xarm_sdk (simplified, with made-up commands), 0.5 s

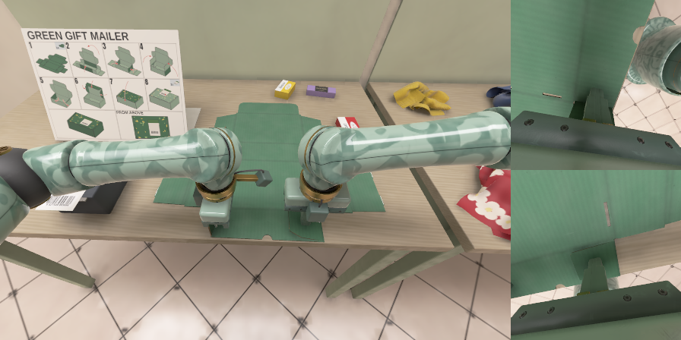R 427 -103 801, 1 -1 -100, -3 -100 1, 0. L 426 79 795, 0 2 -100, -100 2 0, 0. Base. Camera 206 3 1228, 65 2 -76, 3 -100 0
right.set_servo_cartesian([427.4, -103.2, 801.2, 179.3, -0.5, -1.8])
right.set_gripper_position(0)
left.set_servo_cartesian([426.5, 78.7, 794.9, -179.9, 1.0, -91.4])
left.set_gripper_position(0)
base.move(0.0, 0.0, 0.0)

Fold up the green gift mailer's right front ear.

right.set_servo_cartesian([427.3, -110.1, 831.1, 179.4, -0.4, -1.7])
left.set_servo_cartesian([426.2, 77.7, 830.3, -180.2, 1.0, -91.4])
left.set_gripper_position(7)
